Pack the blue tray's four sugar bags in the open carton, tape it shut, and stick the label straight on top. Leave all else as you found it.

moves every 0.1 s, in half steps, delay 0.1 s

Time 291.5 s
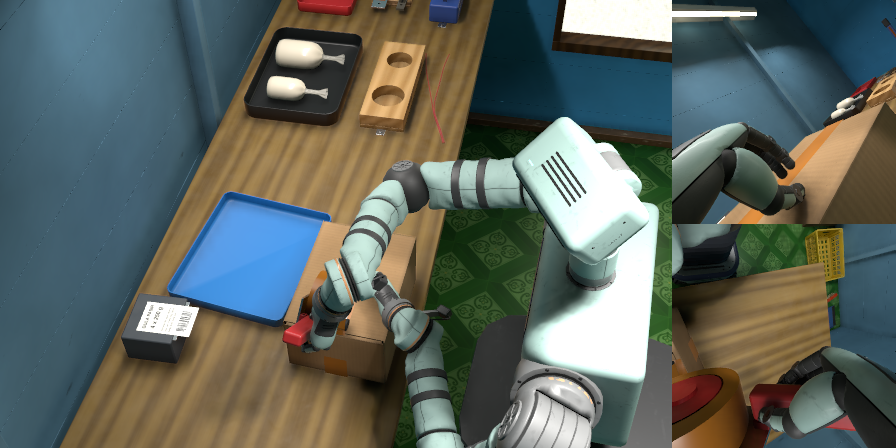C547 R474823484460564566483566427016t517524604i517553605m502553604e519792537 L503859532480578559551560438017t513474604i518444605m503445606e532844418

R500498492530502488500
R497496482520500490500t497527490 Lt501526502
R493496469511500495500
R492500463t494526489i500482493m500492496 Lt501527501
R492504463e498514457
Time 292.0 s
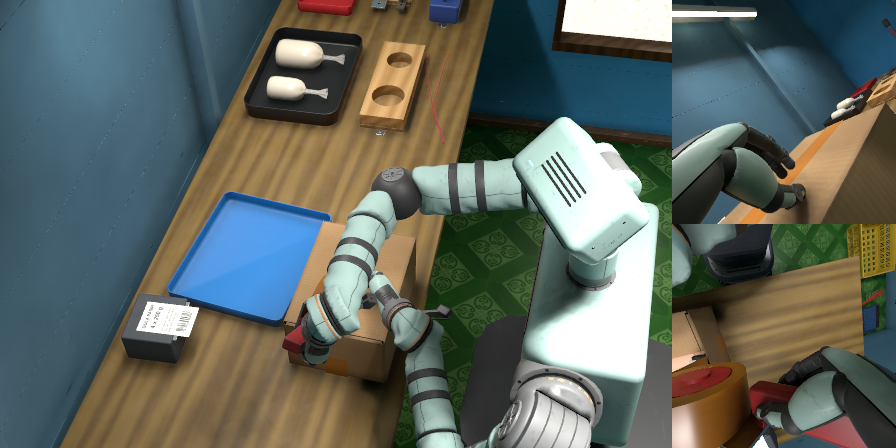C547 R473823481468550581491583445014t521524605i517553605m504550603e514784523 L503859532480578559551560438017t513474604i518444605m503445606e532844418

R498516478t493527489 Lt501528500
R503532495
R504532505503496497500t491527488m500494497 Lt500529500
R505524505509492493500
R504514501516488489500
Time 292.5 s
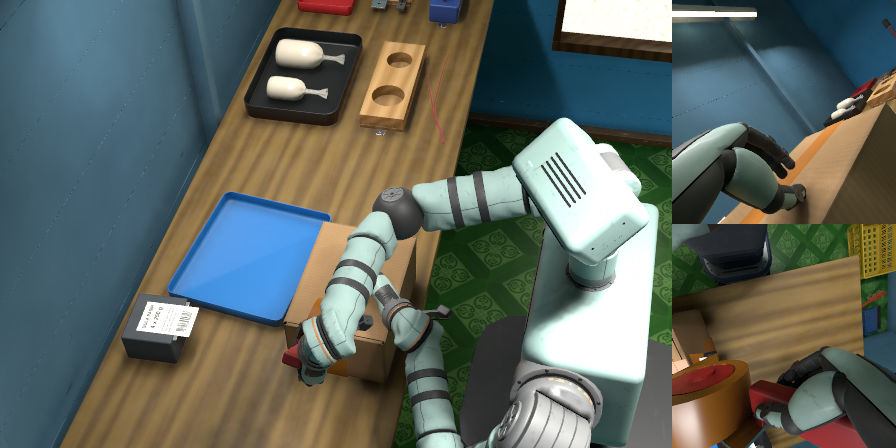C547 R471830475468549581492584446014t521524605i518553605m504549603e515789518 L503859532480578559551560438018t513475604i518444605m503445606e532844418

R504506499522484483500t491528488
R504500501526482480500
R504500501526482480500e497478466
R504500505528482480500t490526488
R504500507528482482500e498482463
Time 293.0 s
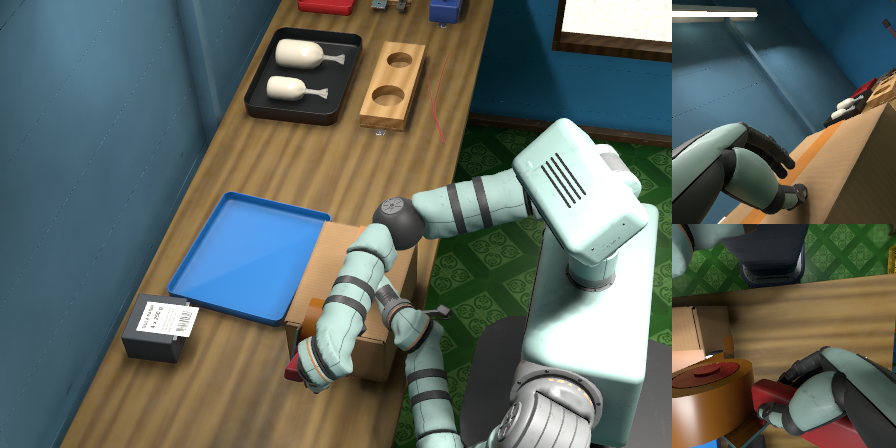C547 R472833474462540583512591461015t519526604i518556606m503551603e514788511 L503859532480578559551560438019t515476604i518444605m503445606e532844418

R503498510521490488500t488522490e498486471 Lt496527499
Re499492482 Lt493526499
Rt486521490 Lt491526499
R503496510510500497500 Lt490524500
Lt489522500
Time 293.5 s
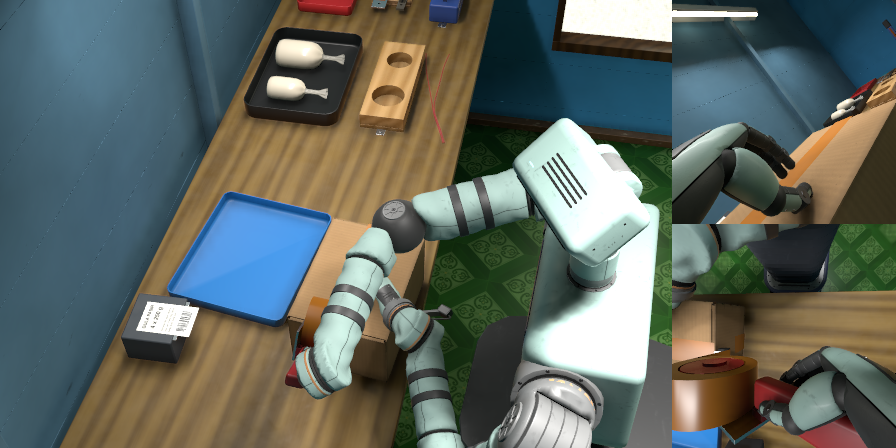C547 R472833474458536583522593471015t520528604i517559606m503552604e514785507 L504859532481578559551560438021t519479603i518444605m503445606e532844419

Lt489520500
R501498510 Lt488519500
Lt487517500
Lt486515500
Lt487514501
Lt487513501
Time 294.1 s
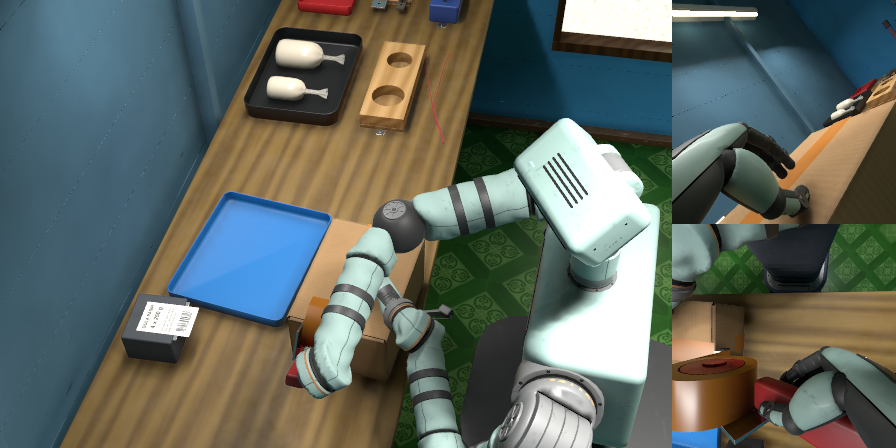C547 R472833474458536583522593471015t519528604i517559606m503552604e514785507 L504859532481578559551560438022t515479602i518444605m503445606e532844418

hold
Lt489513501
Lt490513501
Lt490513501
Lt491513501
Lt491513502
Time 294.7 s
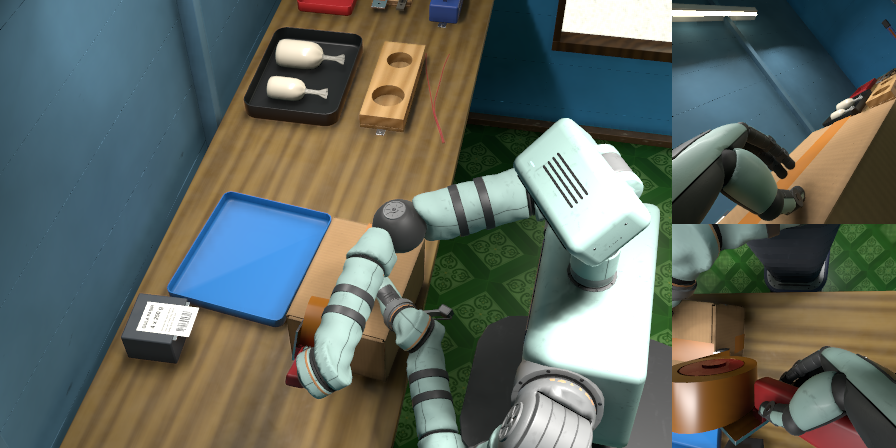C547 R472833475458536583522593472015t519528604i517559606m503552604e514786508 L504859532481578559551559438019t512476603i518444605m503445606e532844418

Lt492513502
Lt492513502
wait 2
Rt486522490i500476491m502491497
Lt493515501
R514498504513500496500e499486482
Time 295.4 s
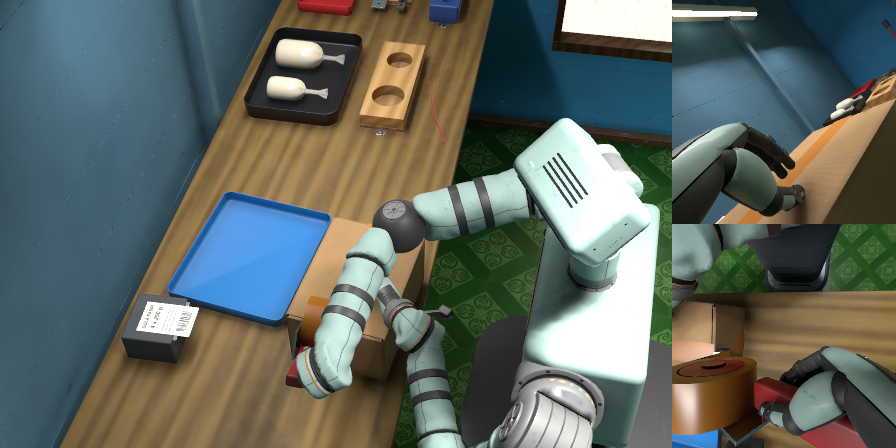C547 R472833475458535583522593472015t518528604i517559606m503553604e514786507 L504859532481578559551559438017t512475604i518444605m503445606e532844418

R525498501518500497500e497472476
R520498505e498476478 Lt493516501
R510498507512502497500 Lt493517502
R505496509511502495500
Lt493518502
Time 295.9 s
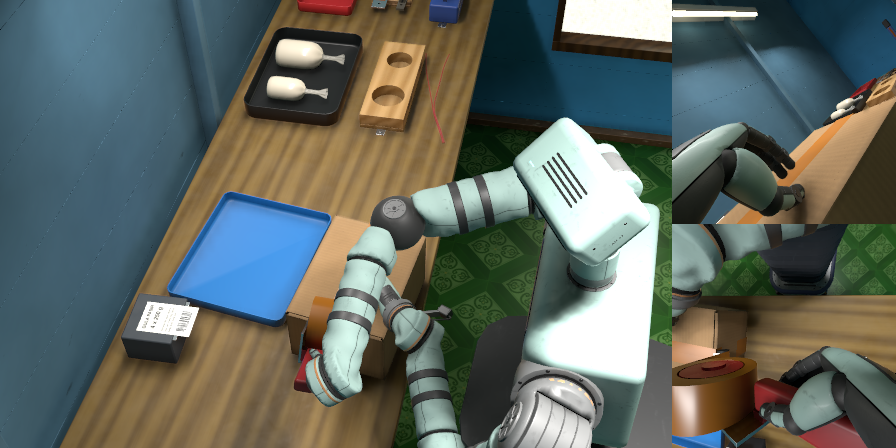C547 R475833473456532584522594476016t518528604i517559606m504553605e514782506 L504859532481578559551560438017t512474604i518444605m503445606e532844418

hold
Rt487522489m500491497 Lt494519501
hold
Lt494520501
R503504510
R505514509512502497500e503504481 Lt494521500
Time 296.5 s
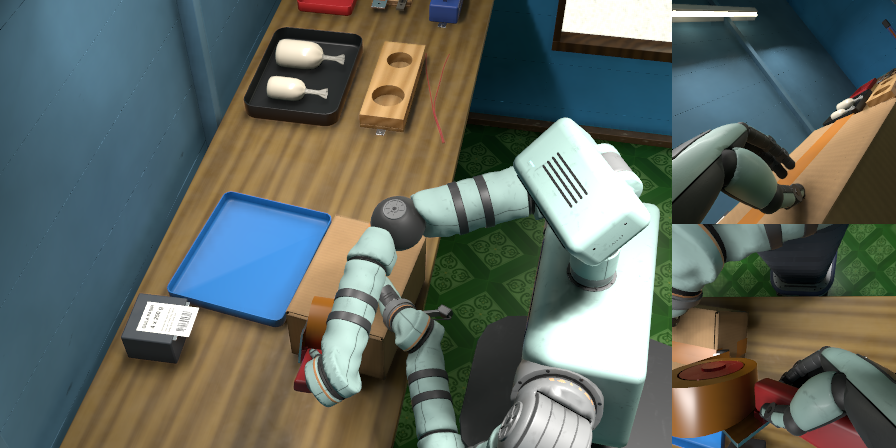C547 R475833473457532584523594476016t517528604i516559606m504554605e514782506 L504859532481578559551560438017t512474604i518444605m503445606e532844418

R505522509e502504479
R505522509512502497500e504506478 Lt494522500
R505522509512502497500e504510478
R505522511
R505524511512502497500 Lt494521501
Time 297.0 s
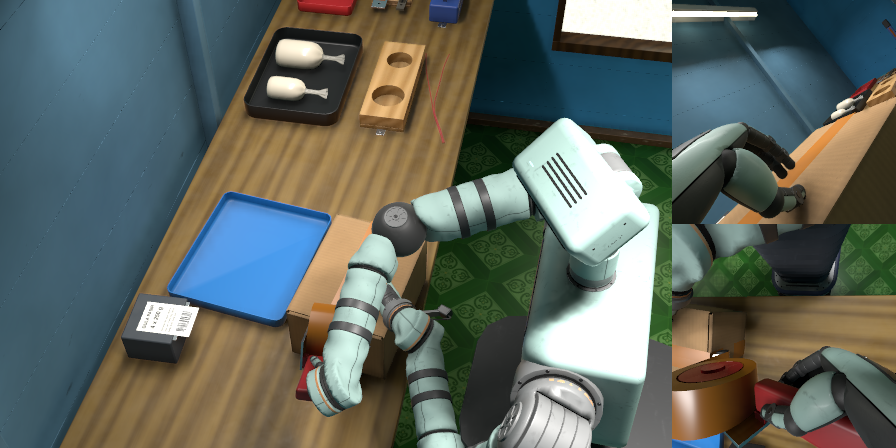C547 R475839473457530585523595478016t516527604i517559606m503554605e514783503 L504859532481578559551560438019t513476603i518444605m503445606e532844418

R503522510
R503516510 Lt493521502
R503506510510502497500
hold
R503498512
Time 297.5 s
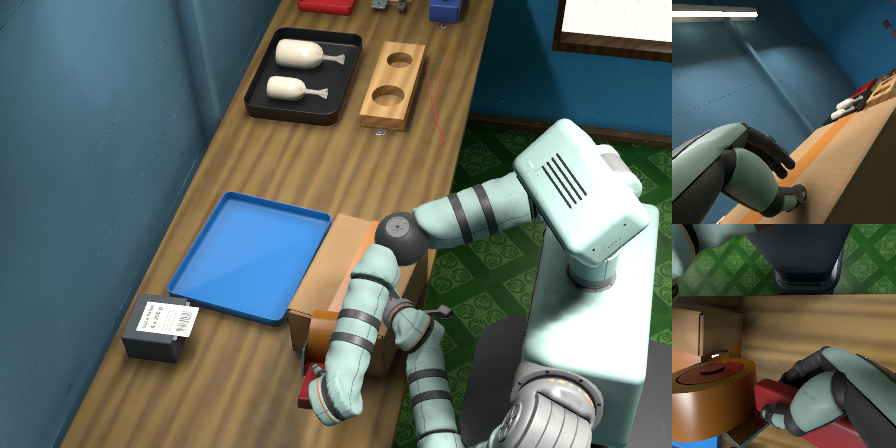C547 R475844473457529585524595479016t516527604i517559606m503554605e515787502 L504859532481578559551560438019t513476604i518444605m503445606e532844418

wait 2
Lt492522500
hold
R509496510508504498500
R519494509505510496500
R526494511503516497500
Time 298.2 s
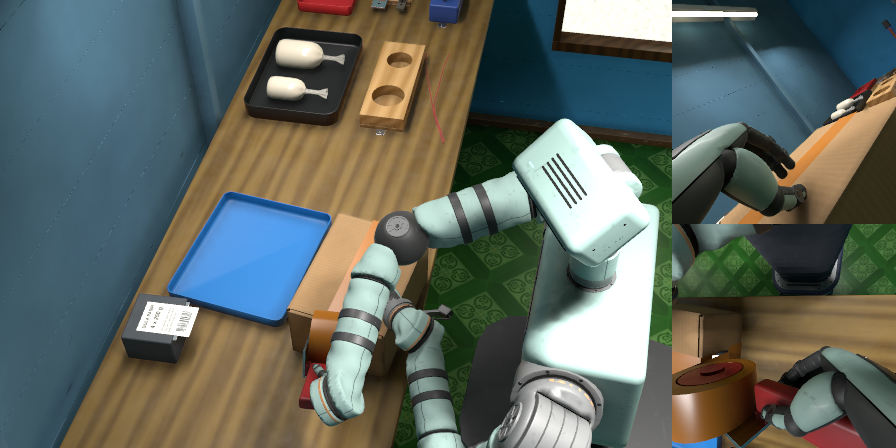C547 R477844473458530586523595478016t515527604i516559606m503554605e515787502 L504859532481578559551560438019t514476604i518444605m503445606e532844419

R528494511503518497500
R528494511505518496500 Lt491522501
R529494513505518495500
R529494513505518495500
R529494513505518496500
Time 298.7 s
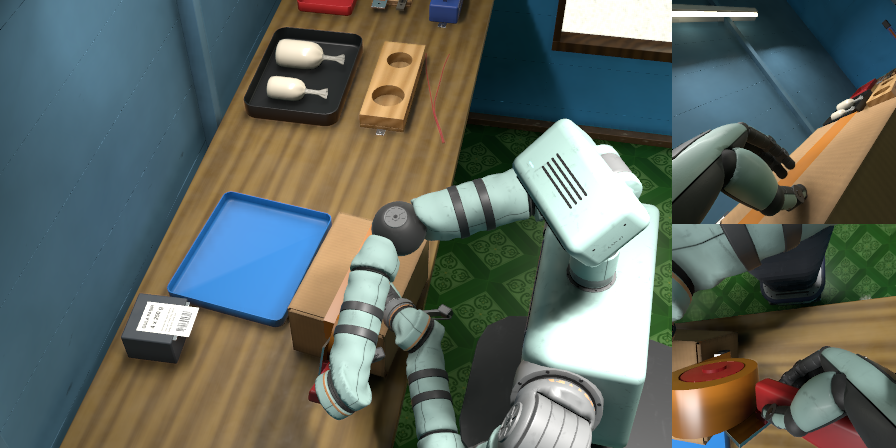C547 R484843473470535589519593469017t515528604i516560606m503555605e514784505 L504859532481578559551560438019t514476604i518444605m503445606e532844419

R524494512507514496500 Lt490522500
hold
hold
hold
hold
Lt489522500
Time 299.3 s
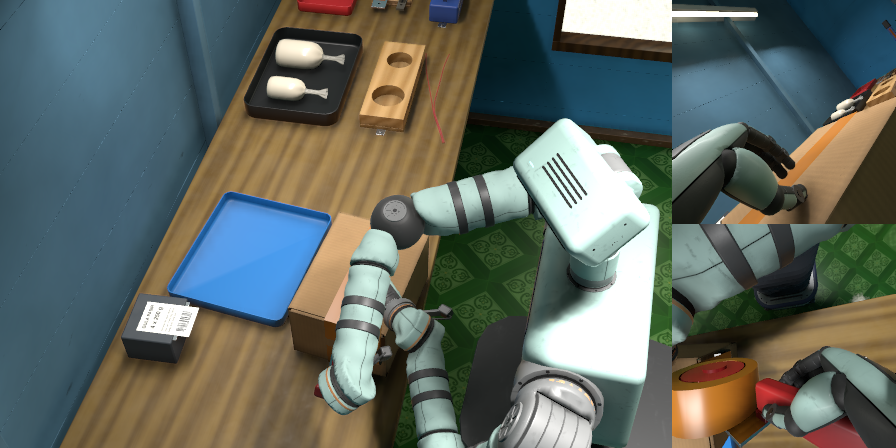C547 R487843473476538589516592465017t515528604i516560606m503555605e514782506 L504859532481578559551560438019t514476604i518444605m503445606e532844419

R506494513506502498500
R507482517494502510500
R509472518488504516500
R511468516483506519500i500475490 Lt489522499
R507464510481504522500
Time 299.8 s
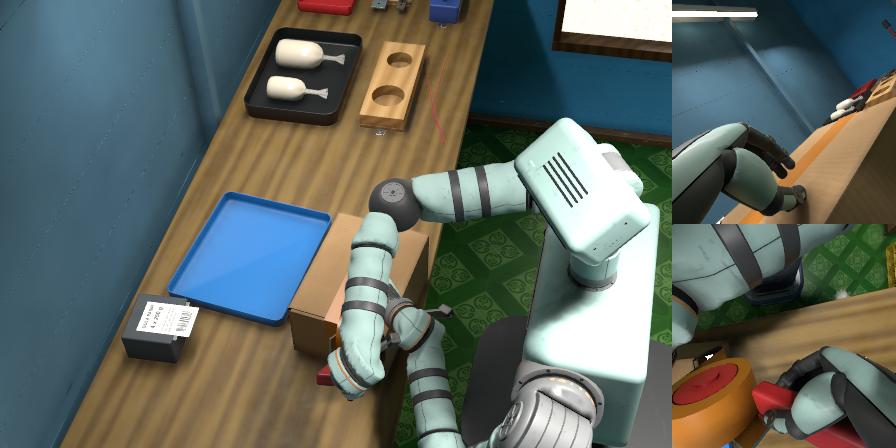C547 R488839475473545585506589455017t510524604i518555605m504554605e513779514 L504859532481578559551560438019t513476604i518444605m503445606e532844418

R504458507479504522500t495526489i497481492e502484545
R502444499478508519500t498527489i493485494
R496424487475510515500
R491408476473510516500t505526491i496484494m500489496 Lt491520501
R488400472473512516500
